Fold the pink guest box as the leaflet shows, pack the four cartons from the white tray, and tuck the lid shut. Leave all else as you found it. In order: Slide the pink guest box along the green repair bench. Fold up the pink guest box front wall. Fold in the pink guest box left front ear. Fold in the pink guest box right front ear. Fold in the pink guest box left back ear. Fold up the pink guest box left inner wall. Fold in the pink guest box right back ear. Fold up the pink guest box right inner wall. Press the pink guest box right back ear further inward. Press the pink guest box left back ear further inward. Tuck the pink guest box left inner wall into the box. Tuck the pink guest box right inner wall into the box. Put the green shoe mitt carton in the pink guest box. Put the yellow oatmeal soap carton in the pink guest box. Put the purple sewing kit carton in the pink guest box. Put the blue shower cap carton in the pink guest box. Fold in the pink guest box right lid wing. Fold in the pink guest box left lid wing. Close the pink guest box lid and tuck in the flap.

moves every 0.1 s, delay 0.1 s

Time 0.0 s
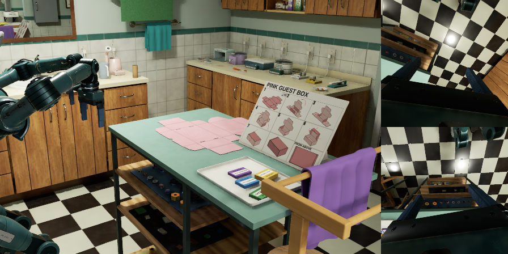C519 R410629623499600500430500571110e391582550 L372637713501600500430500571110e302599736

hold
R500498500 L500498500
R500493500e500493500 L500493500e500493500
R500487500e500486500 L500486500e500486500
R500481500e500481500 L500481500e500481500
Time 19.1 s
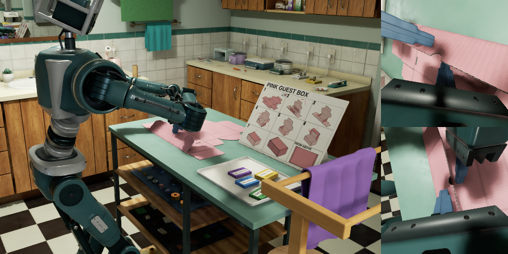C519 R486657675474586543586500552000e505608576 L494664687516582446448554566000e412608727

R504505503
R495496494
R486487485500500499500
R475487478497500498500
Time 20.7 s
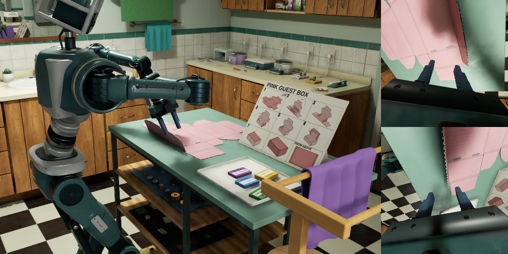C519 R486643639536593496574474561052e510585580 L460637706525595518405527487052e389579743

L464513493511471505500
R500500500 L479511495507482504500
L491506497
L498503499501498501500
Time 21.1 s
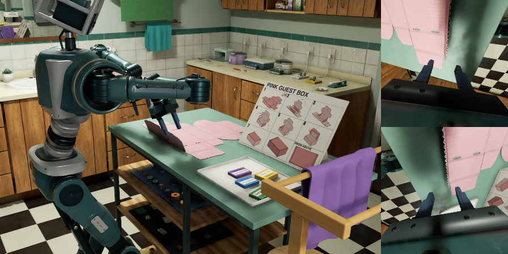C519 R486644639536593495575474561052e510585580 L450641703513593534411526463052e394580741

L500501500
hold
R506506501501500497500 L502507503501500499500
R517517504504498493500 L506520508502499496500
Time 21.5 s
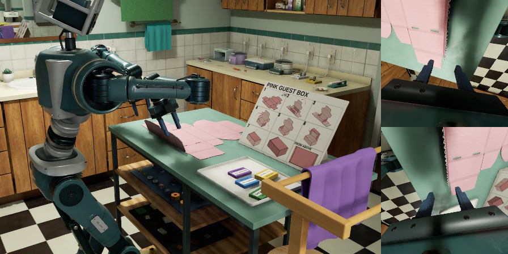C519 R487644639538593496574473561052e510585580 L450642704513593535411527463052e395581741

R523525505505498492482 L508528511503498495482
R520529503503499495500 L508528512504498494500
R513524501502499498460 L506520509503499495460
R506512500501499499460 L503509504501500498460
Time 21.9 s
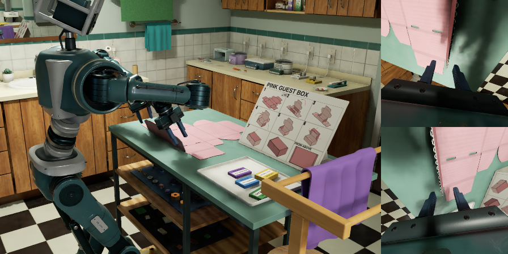C519 R495655640545589501570464561033e509590577 L453653709519590540415535462033e394587741

R501502499500500500467
hold
hold
L500500500
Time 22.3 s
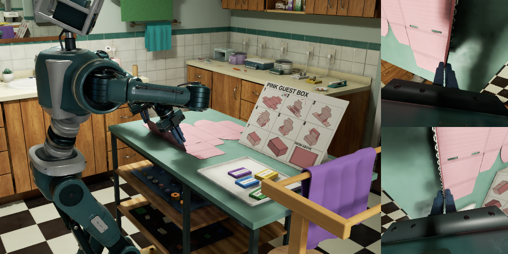C519 R496656640545589502570464561003e509590576 L454653709520590540415536462003e394587741

hold
hold
R503500503498493499500 L503499502502506502500
R509496509493481496500 L510496504506518504500
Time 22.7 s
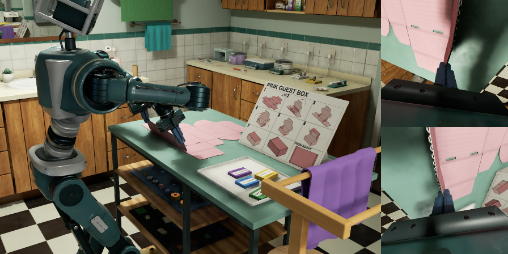C519 R496656640545589502570464562002e509590576 L454653709520589540414536463002e394587741

R512494514490469493500 L517494505510531506500
R511493518487462492500 L521494502512539508500
R508493521486457491500 L522494498514543509500
R504494524485454490500 L523495493514546509500
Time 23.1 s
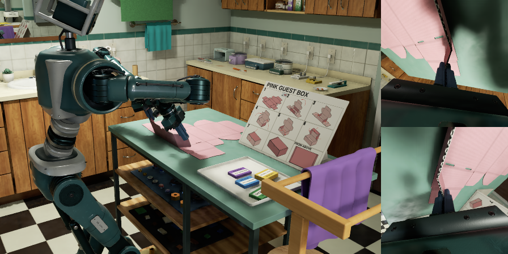C519 R500653648551585513520474594002e510583579 L462650710533585542406526521002e396582740

R500495525484453489500e499479511 L522496489515548510500
R495496525484453489500e498477513 L520497485515548510500e509482495
R491498523485453490500 L517499481514547510500e509480495
R487500522485453490500 L514501478514548510500
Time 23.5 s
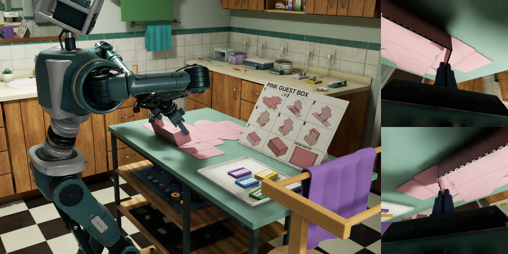C519 R499651657550582528458495590002e509576582 L470648705546582534435505576002e399576739

R484502519484453490500 L509503477514548510500
R481503516484453489500 L505505476515547510500
R480505512485454490500 L500506476514546510500
R479506507486457491500 L497507478513544509500
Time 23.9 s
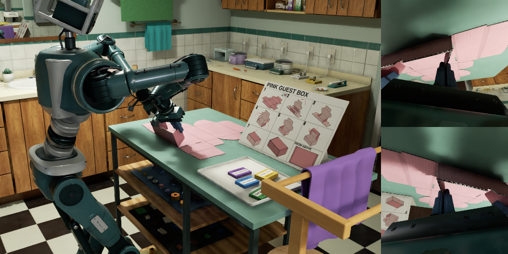C519 R491652665535584541408524531002e507567588 L474650694552584515510476597002e404567736

R482506504488464492500 L495507482511537508500e504493496
R486505501490473494500 L495506487508527506500e502497498
R496502500496491498500e500503500 L498503496502509502500
R508498500505515503500e506517491 L503499507495485497500
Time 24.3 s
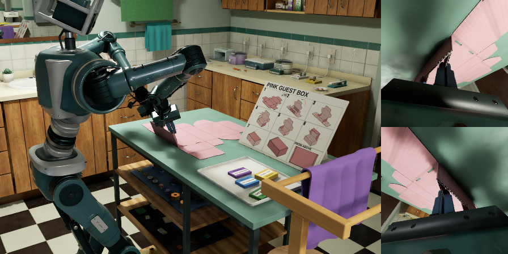C519 R485654665526587542406533491002e506563591 L472651689549587507547467582002e405564734

R518495498512535508500e508523486 L506496517488464493500
R523494495515546510500 L505495524484453490500
R524495490517550510500 L501496527483449490500
R522496486517549510500 L497497526484450490500
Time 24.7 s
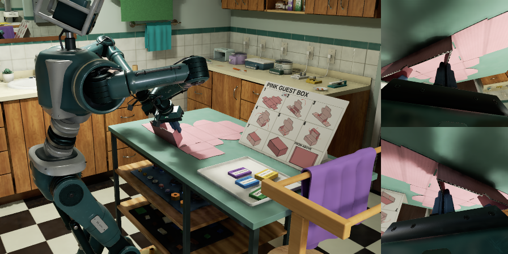C519 R493652663540583538416516552002e509572585 L474649697552583520488484598002e401572738

R518498485515543509500 L494499523486455491500
R513499486512535507500 L493500518489463493500
R508500490508524504522 L494501512492474495522
R503500496504511501500 L497501506496488497500
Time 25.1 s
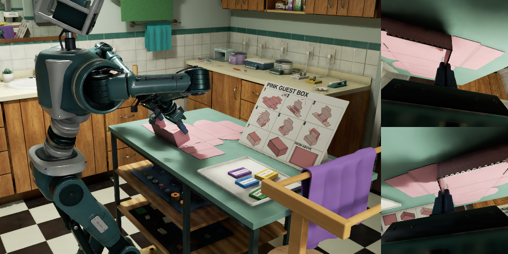C519 R499651658549582529454496589008e510579581 L471649704546583532440503580007e398578740

hold
hold
L500500500500499500500
hold
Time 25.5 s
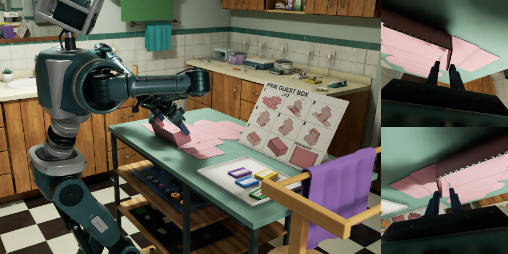C519 R499651657550582529456495590024e509579582 L471649705547582533437505578024e398579740

R500492500 L500492501
R500479500 L500478501
R506471508498499502476 L504471511498501504476
R516474522496498506500 L512475528494502511500
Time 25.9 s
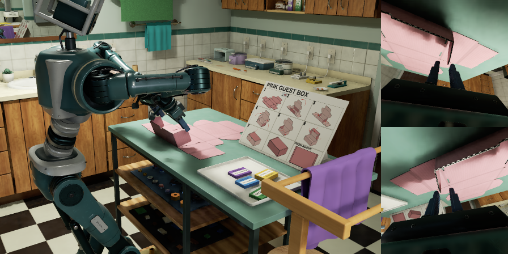C519 R500645658549582529456495590024e509577581 L471643705546583532437505578024e397576740

R524483534494497510500 L518485540490504516500
R527494538492496512500 L520496544488505520500
R527501537491496512500 L520503542487505521500
R524509532492496512500 L518509536487505519500
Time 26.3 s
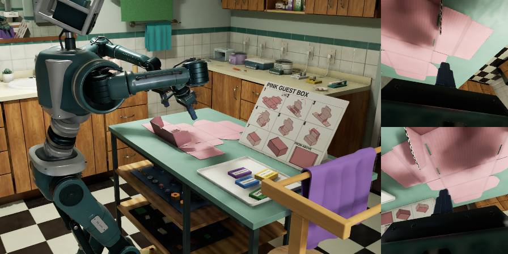C519 R510640672536591521452498588000e508572587 L478637722525595517441501580000e395571740

R519515528493496511500 L516515531489505516500
R517519525493496510500 L514519528491504515500
R513527520494497508500 L513527521494502510500
R508539514496498506500 L512538513
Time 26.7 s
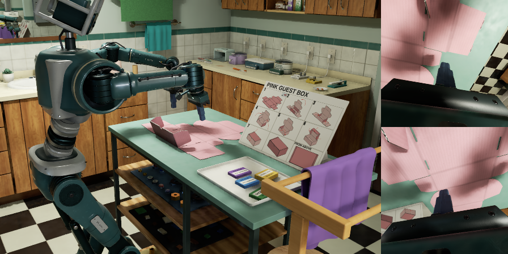C519 R518646684519597512448500585000e505578601 L485644735501600500446501584000e408577734

R504540508498498503500 L509540508
R503533505 L507533506
R502519503 L504519503
R501508501 L501508502
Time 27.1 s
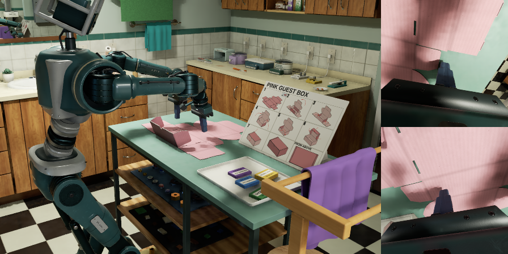C519 R520661687514599510446500584000e501587609 L489659739500600499446500584000e416586729

L500501501
hold
hold
hold
R501505502 L500508501
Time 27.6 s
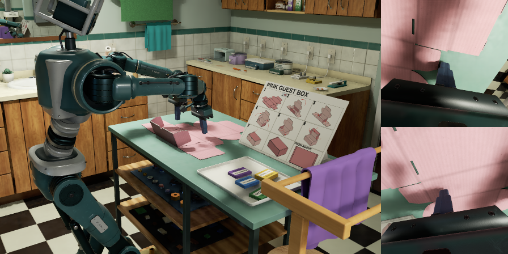C519 R520662687515598510446500584000e500589610 L489660739500600500446500584000e417587729

R503510503 L500516501
R504511503 L500513500
R503509503
R501507502 L500502499
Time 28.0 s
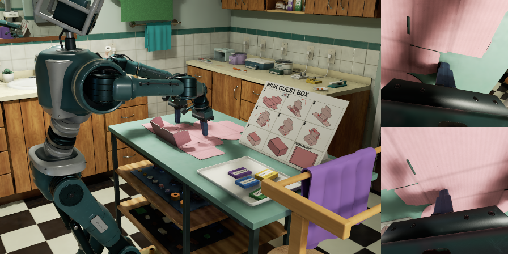C519 R521666689515598510446500584000e499591612 L489664739500600500446500584000e417590728

R500507501 L501504499
L504504495
L506502492
L505501493
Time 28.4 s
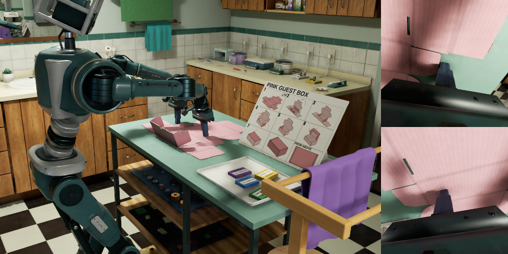C519 R521666689515598510446500584000e498592613 L490665738500600500446500584000e418590727

R500507500 L504499494
L504498494
L504495494
L505489494
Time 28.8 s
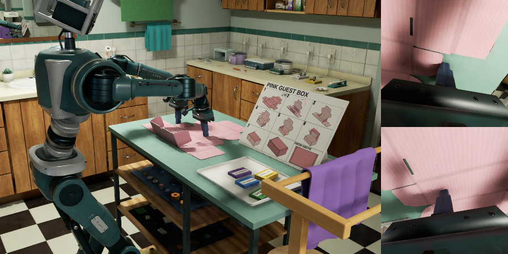C519 R522666689515598510446500584000e498592613 L490665737500600501445499584000e419590727

L506483493
L507481491
L507483491
L502494498
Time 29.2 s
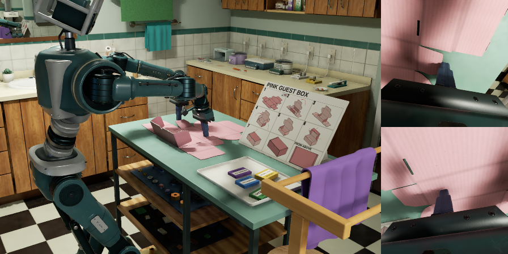C519 R522666689515598510446500584000e498592613 L491657735500600501446499584000e419586727

L497507506
L495520509
L496525507
L501517499
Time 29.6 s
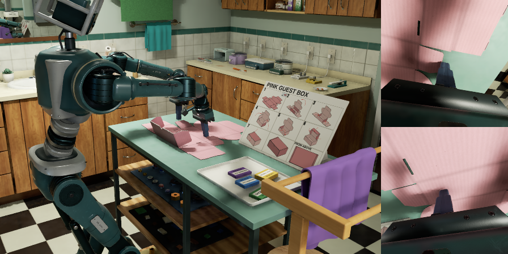C519 R522666689515598510446500584000e498592613 L490662737500600500446500584000e418589727

L506503493
L507492492499500499500e504492498
L508486490497500498500
L509486488493500495500
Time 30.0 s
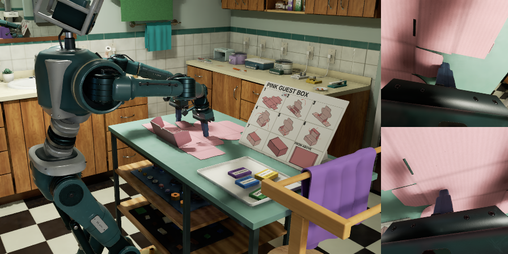C519 R522666689515598509446500584000e498592613 L491662736500600500446501584000e419588727

L509487487489500493500
L510489486486501491500
L510490486486501491500
L510493485486500491500
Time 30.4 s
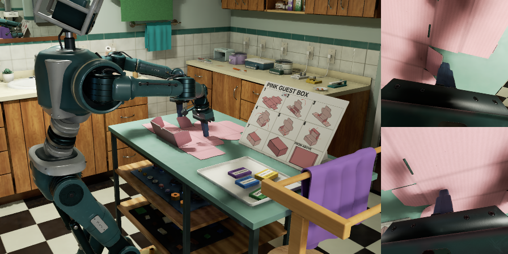C519 R522666689516598510446500584000e498592613 L493656732509599487447516583000e416587729

L511494485486499491500
L511497484486500492500
L512499483487500492500
L511501484492500495500
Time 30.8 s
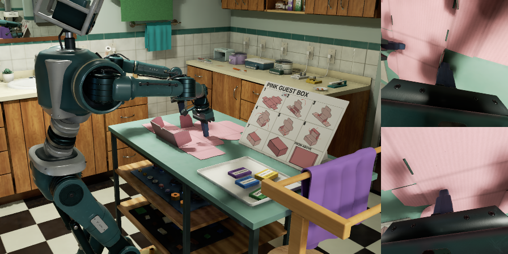C519 R522666689515598510446500584000e498592613 L498653724522591465451542577000e413592731

L510503486497500498500
L510505486
L510507487
L509509488
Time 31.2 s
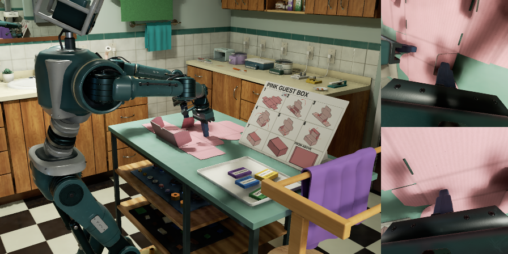C519 R522666689515598510446500584000e498592613 L502655718526588461453547574000e416594728

L508510488
L509510486
L510507486
L500497502
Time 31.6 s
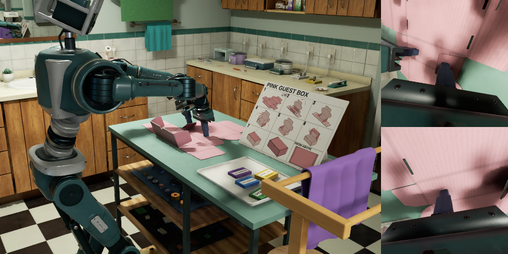C519 R522666689515598510446500584000e498592613 L506658712525588460452547574000e419596725

L487488521
L480486533502500502500
R498505500 L479490534505500503500
R494495499499500502500 L478492531505500503500
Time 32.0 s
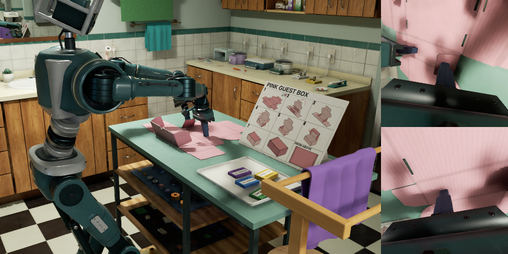C519 R522666689515598510446500584000e498592613 L501654719525589462452546575000e415594729

R487484495498500504500 L473494528505500504500
R472480488497500505500 L462496527511500508500e476482516
R458485480496500506500 L451498527518500511500e471476518
R454491478496500507500 L444501526521500513500
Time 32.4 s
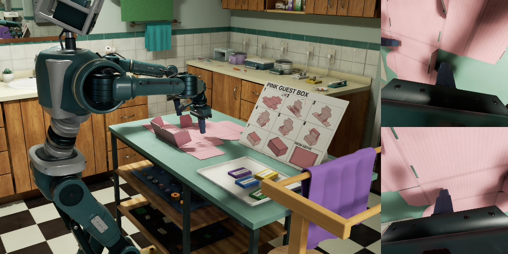C519 R513661685509599506446500584000e502587608 L486652733516596476448529580000e402585738

R458496480496500506500 L442503524520500513500
R470505486496500505500 L446506522513500509500
R482514491497500504500 L452510518506500505500
R492512496 L466517511
